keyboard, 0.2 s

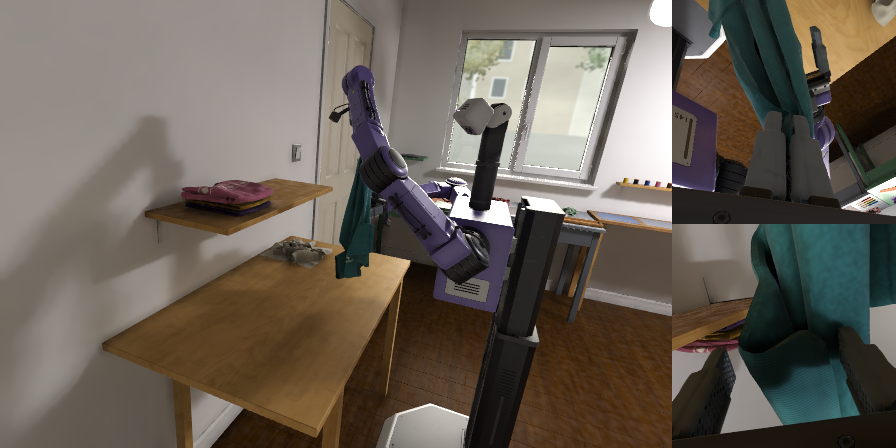R 110 324 1247, -72 14 -68, 68 0 -73, 79. L 97 105 1180, 19 93 32, -30 -25 92, 7. Base. Camera 638, 2 29 96, 100 -7 0

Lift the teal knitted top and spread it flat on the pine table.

R> a4 f1 s2 x9 L> x2
